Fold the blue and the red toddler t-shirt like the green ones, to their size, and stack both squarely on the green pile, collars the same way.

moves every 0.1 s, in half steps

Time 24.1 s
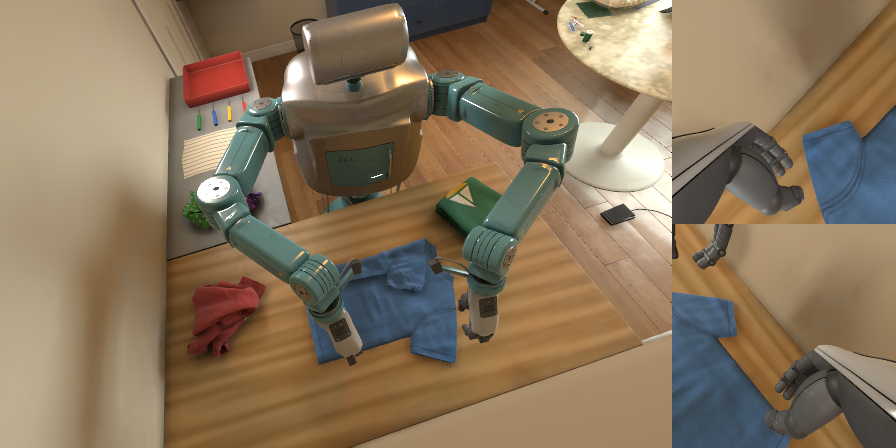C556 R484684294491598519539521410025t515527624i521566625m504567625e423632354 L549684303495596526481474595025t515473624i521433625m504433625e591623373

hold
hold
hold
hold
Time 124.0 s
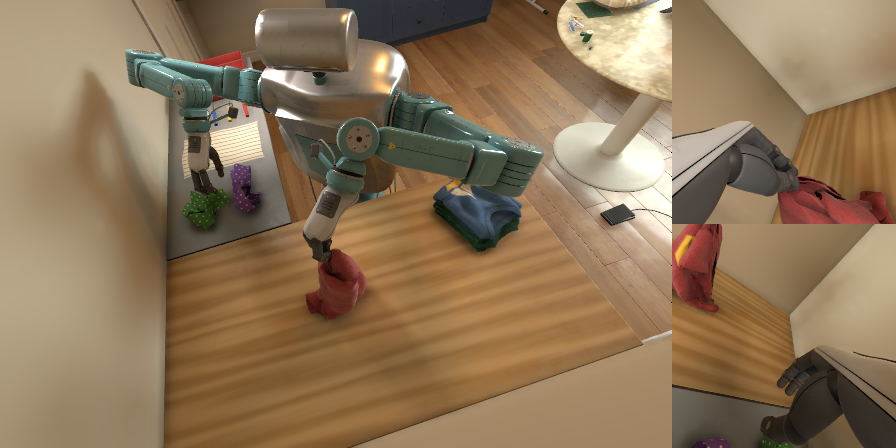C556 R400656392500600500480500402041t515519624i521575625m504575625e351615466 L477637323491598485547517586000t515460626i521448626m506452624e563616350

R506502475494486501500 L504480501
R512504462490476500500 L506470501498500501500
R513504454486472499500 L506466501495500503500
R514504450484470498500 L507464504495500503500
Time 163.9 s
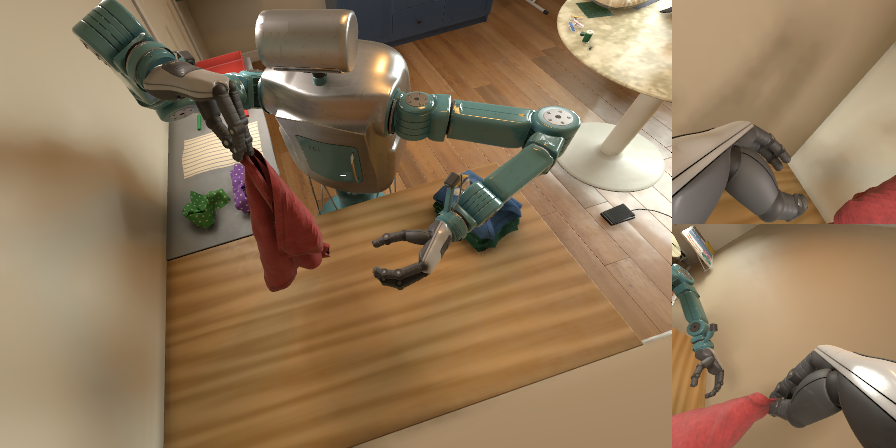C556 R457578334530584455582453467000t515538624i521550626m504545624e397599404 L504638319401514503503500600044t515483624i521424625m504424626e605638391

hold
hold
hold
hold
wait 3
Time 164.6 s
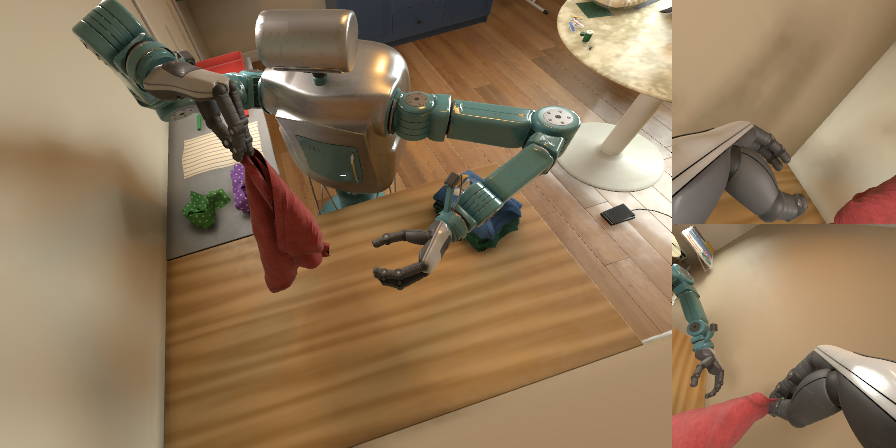C556 R457578334530584455582453467000t515538624i521550626m504545624e397599404 L504638319401514503503500600044t515483624i521424625m504424626e605638391

hold
hold
hold
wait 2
R501500504500496500500 L500500498499506498500t500498500i500502500m500503499
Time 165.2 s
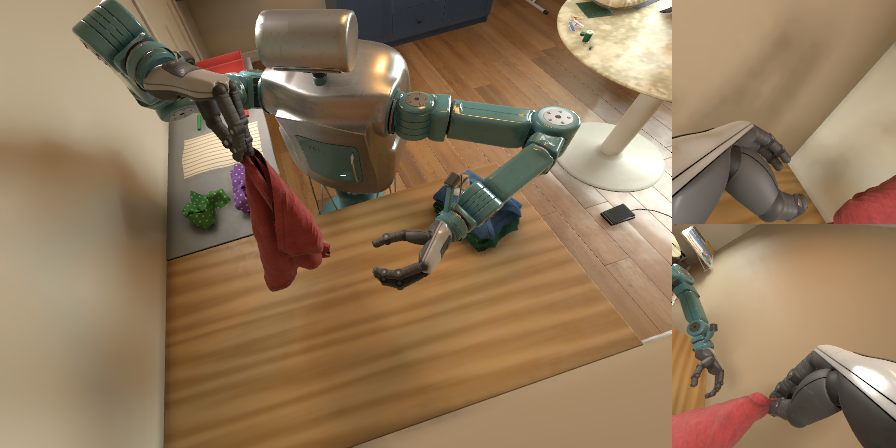C556 R457578334530584455582453467000t515538624i521550626m504545624e397599404 L504638319401514503503500600044t515483624i521424625m504424626e605638391

R502500509500492500500 L501496496497514497500t500496500m500502499
R503500511500488500500 L499492498495522497500t501485498i500510499m500505499
R504498516500486500500 L497488497493528494500t500499500i500501500m501500500
R506498518500484500500 L496486499493530494500t501489498i500508499m500505500
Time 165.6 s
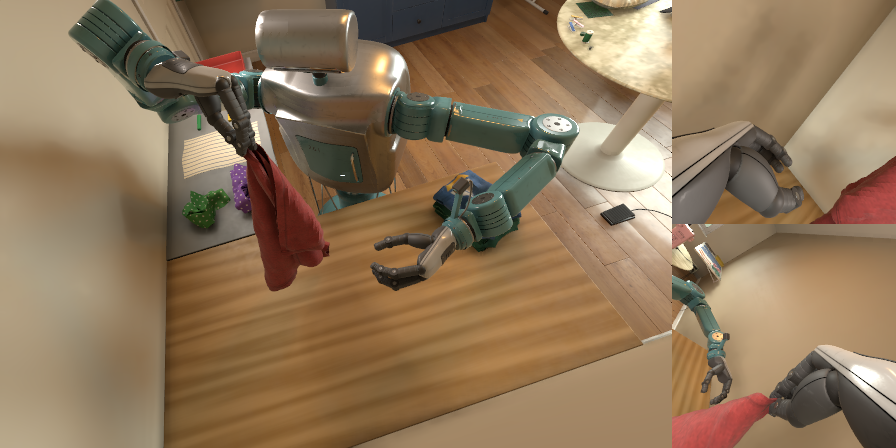C556 R458578337534584458585453475000t515538624i521550626m504545624e398599404 L504636318404518520520503598032t515475623i521429625m504427625e603640387

R505500520500484500500e500500500 L496486499493532494500t500505501i500497501m500499501
R506500518500484500500e499500504 L497488497493532494500t500505501
R504500517500484500500 L495488497493530496500
R504500517500484500500 L494488499493530496500
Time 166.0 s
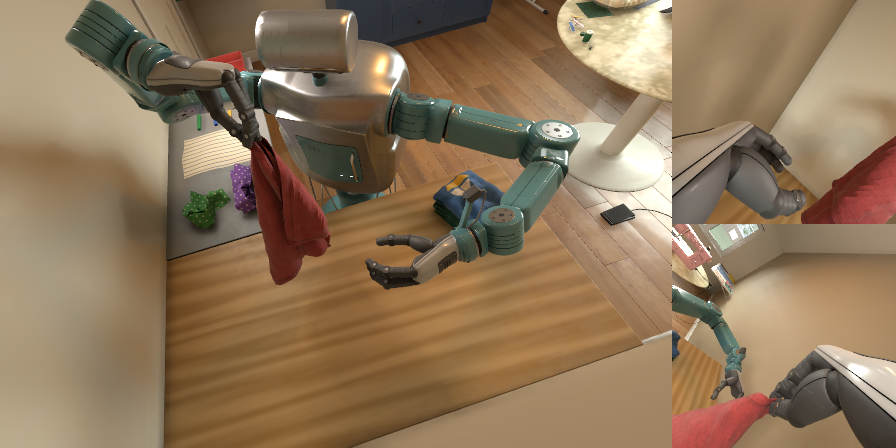C556 R459578341539584462587453485000t515538624i521550626m504545624e398599404 L503634319411522540542507590036t515479624i521427626m504427625e600638380

R506500518500484500500 L494488499493530494500
R505502520500484500500 L492490498493530494500
R503502519502484500500 L492490498493530494500
R502500517502484500500 L490490500493530494500
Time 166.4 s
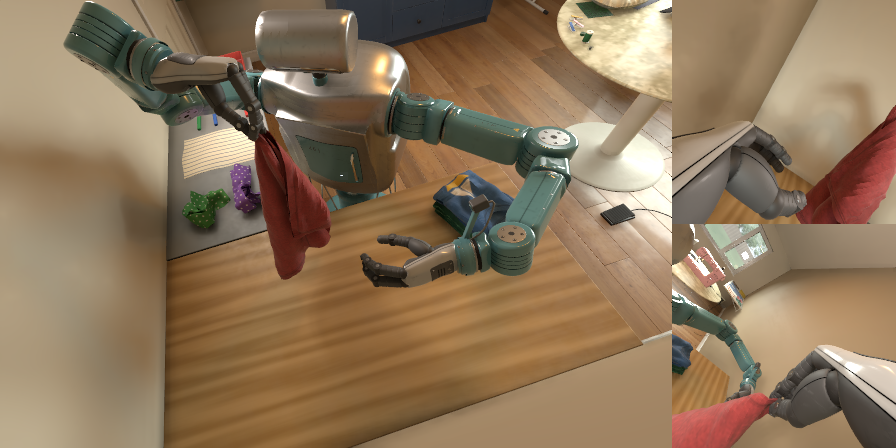C556 R460578345543584467588453495000t514538624i521550626m504545624e399600403 L502632319423528557561509578037t515479624i521427626m504427625e594634371

R504500517500484500500 L490490500495530495500
R506500518500484500500 L490490500495530495500
R505500520500484500500 L490488500493530494500e458500455
R505500520500484500500 L487490501493530494500e452504453
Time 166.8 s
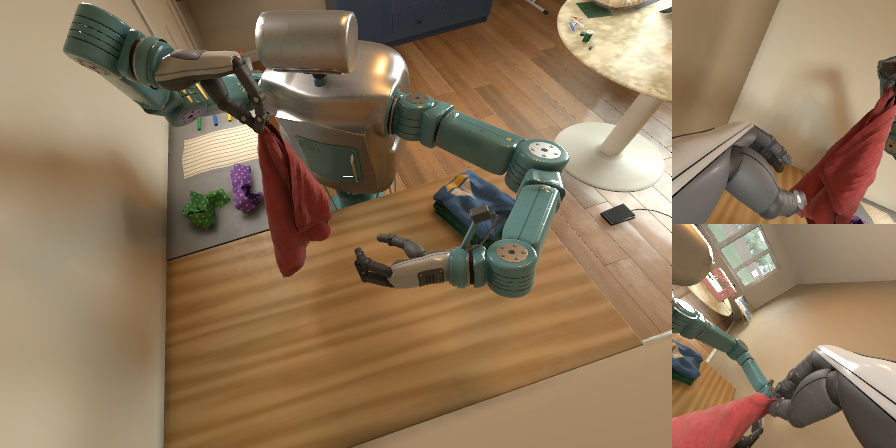C556 R461578348546584471588453505000t514538624i521550625m504545624e401600402 L501630320437533570576509564037t515479624i521427626m504427625e586633362

R504500517500484500500 L485492502493530494500e449504455
R503500519500484500500 L480490505493530494500e445500456
R503502519500486500500 L474492506493530494500e441500457
R503500519500484500500 L468490506493530494500
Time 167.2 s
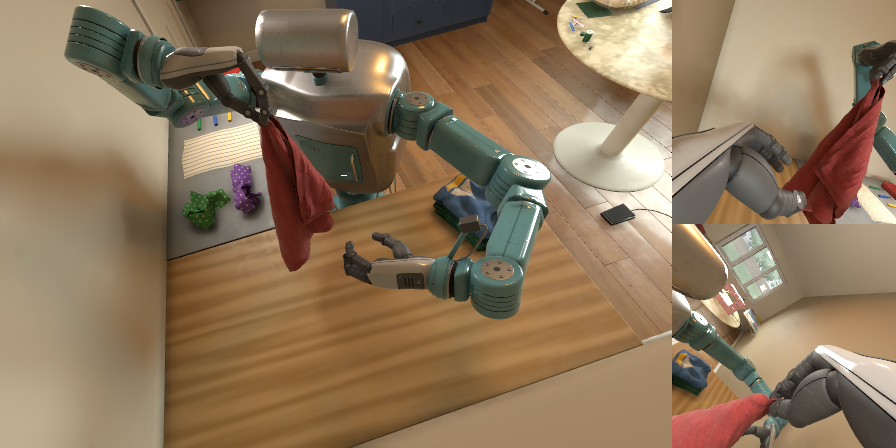C556 R462578353549584477587453516000t514538624i521550625m504545624e402600402 L497628321457540581590509543037t515479624i521427626m504427625e574634353

R505500522500484500500 L467490510493530494500
R505500520500484500500 L465490510493530494500
R503502519502484500500 L458490510493530494500
R503500519502484500500e509494504 L454490511495532495500
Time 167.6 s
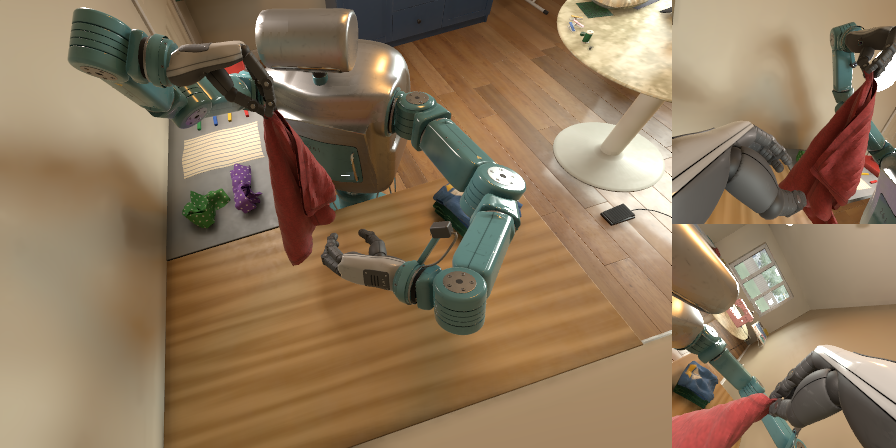C556 R464578358552584484584453526000t514538624i521550625m504545624e404600401 L489626324478546586597506522037t515479624i521427626m504427625e559631346

R505500520500484500500e507492504 L453490513493530494500
R505500520500484500500e505494505 L452492513493530494500
R505502522500484500500 L451490515493530494500
R503500519500486500500 L449492516495530495500
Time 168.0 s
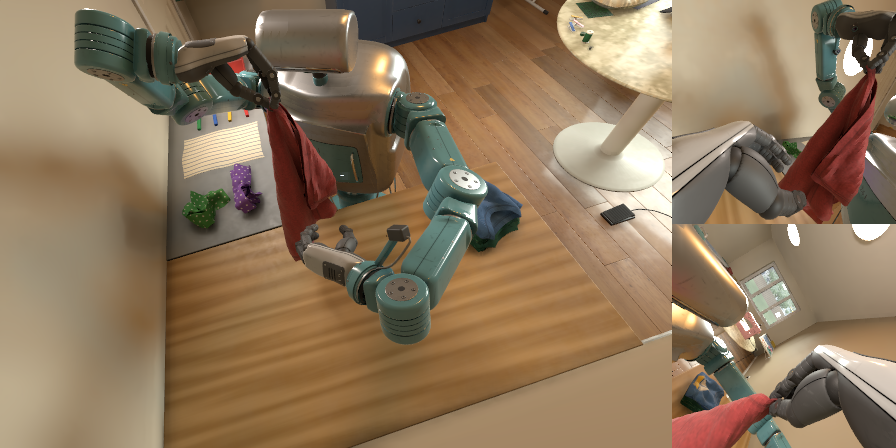C556 R465578362553584489581453535000t514538624i521550625m504545624e405599402 L480625327499550587600503499037t515479624i521427626m504427625e540626342

R504500517500486500500 L450496519495528495500e408458506
R504500516500488500500 L468496513495518497500e440460510
R503500513500490500500e501494504 L488494505e478478507
R502502507
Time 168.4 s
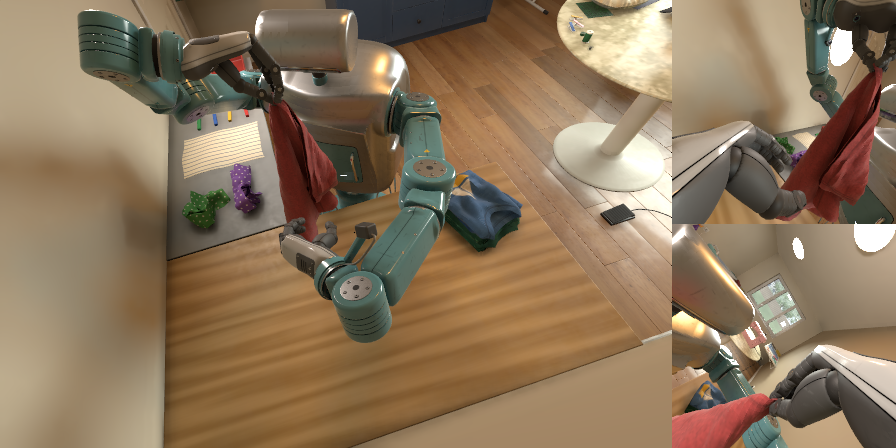C556 R466578365554584494578453542000t514538624i521550625m504545624e406599402 L475624329510552585599501488037t515479624i521427626m504427625e527620343

hold
hold
hold
hold
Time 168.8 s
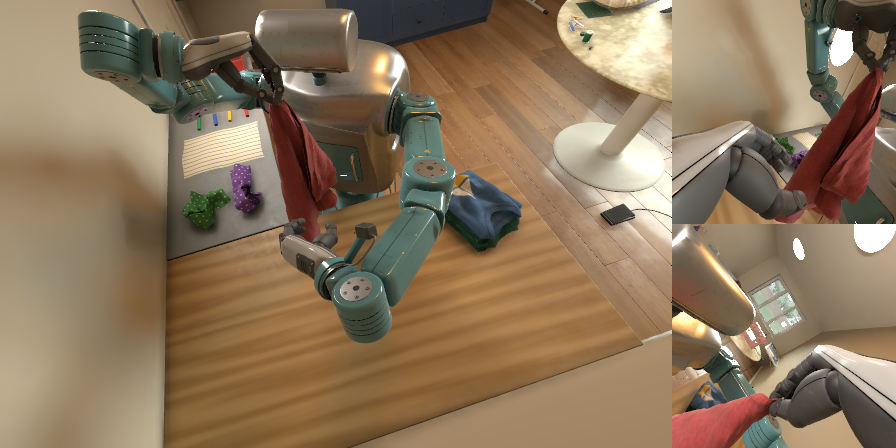C556 R465579365554584494578453542000t514538624i521550625m504545624e406598402 L475624329510552585599501488037t515479624i521427626m504427625e527620343

hold
hold
hold
hold
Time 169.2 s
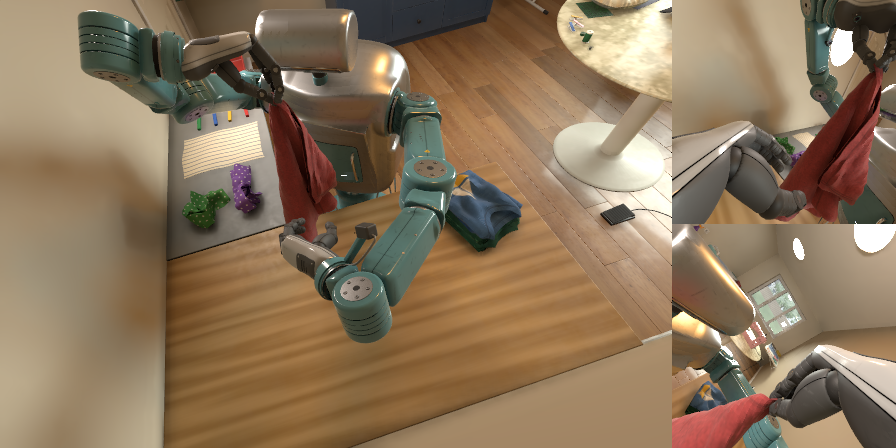C556 R465579365554584494578453542000t514538624i521550625m504545624e406598402 L475624329509552585599501488037t515479624i521427626m504427625e527620343

hold
hold
hold
hold
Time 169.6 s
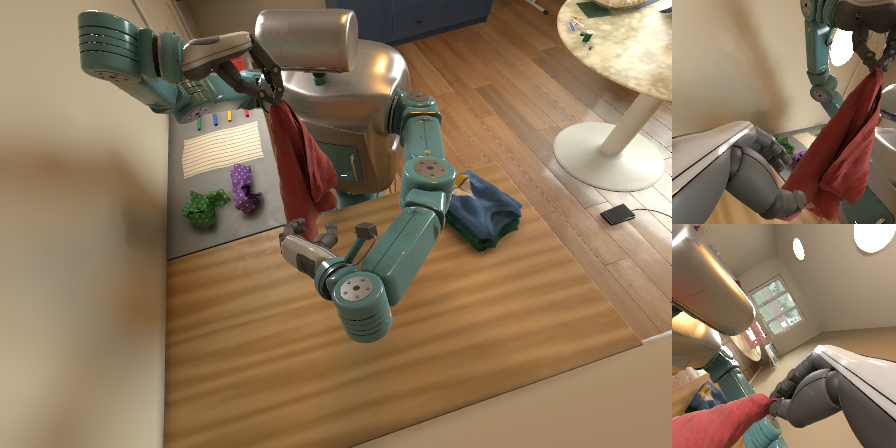C556 R465579365554584494578453542000t514538624i521550625m504545624e406598402 L475624329509552585599501488037t515479624i521427626m504427625e527620343

hold
hold
hold
hold
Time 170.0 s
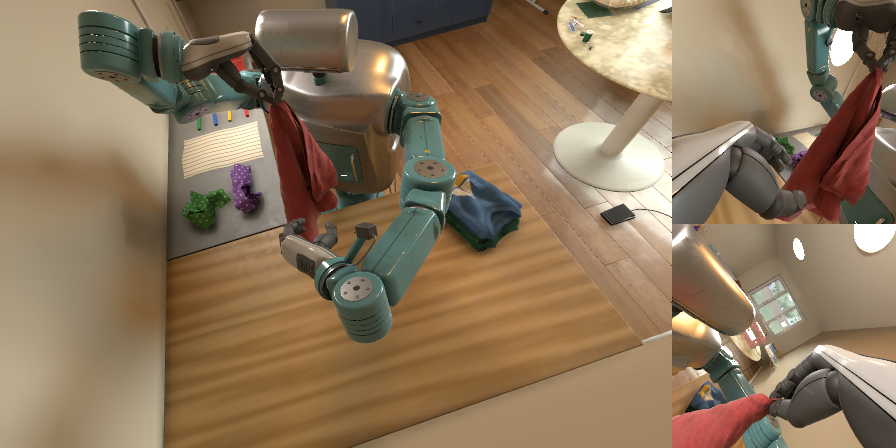C556 R465579365554584494578453542000t514538624i521550625m504545624e406598402 L475624329509552585599501488037t515479624i521427626m504427625e527620343

hold
hold
hold
hold
hold
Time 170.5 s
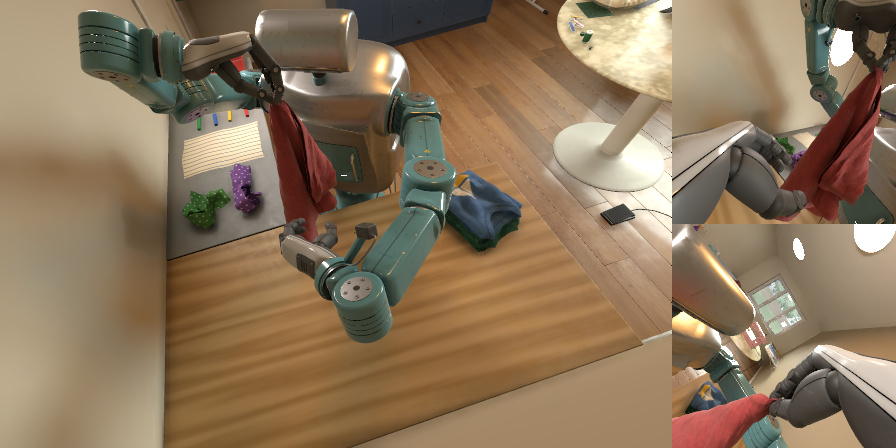C556 R465579365554584494578453542000t514538624i521550625m504545624e406598402 L475624329509552585599501488037t515479624i521427626m504427625e527620343

hold
hold
hold
hold
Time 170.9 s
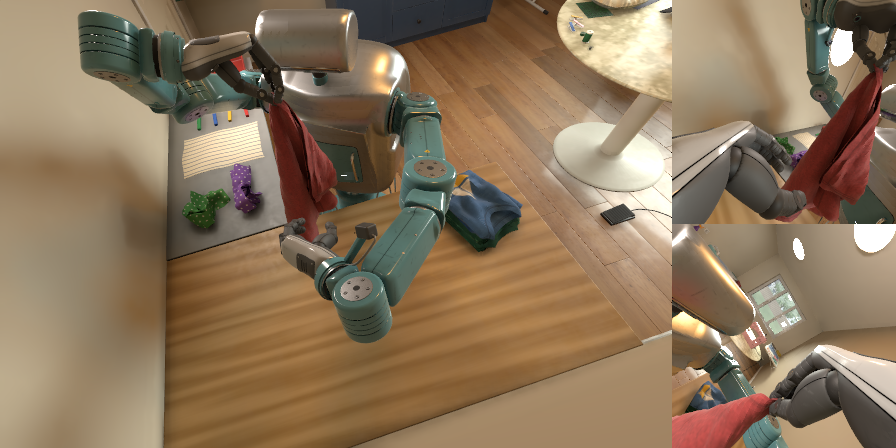C556 R465579365554584494578453542000t514538624i521550625m504545624e406598402 L475624329509552585599501488037t515479624i521427626m504427625e527620343

hold
hold
hold
hold
